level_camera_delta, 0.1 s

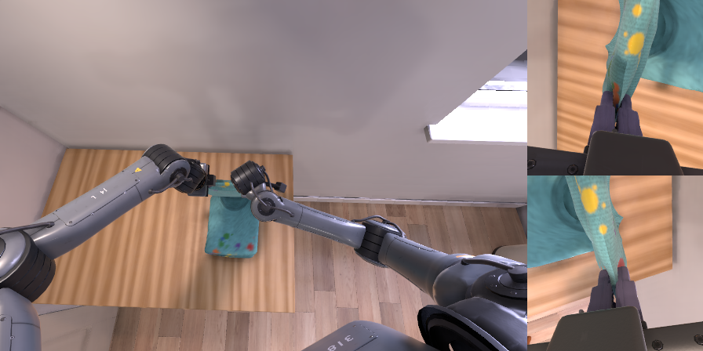R -37 746 260, 1 96 26, 3 -27 96, 8. L -188 747 265, 0 96 26, -3 26 -96, 7. Base. Camera 957, 0 93 36, 100 0 0

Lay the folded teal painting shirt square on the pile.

R500510488503500500497 L500509488504500500498 B500500500
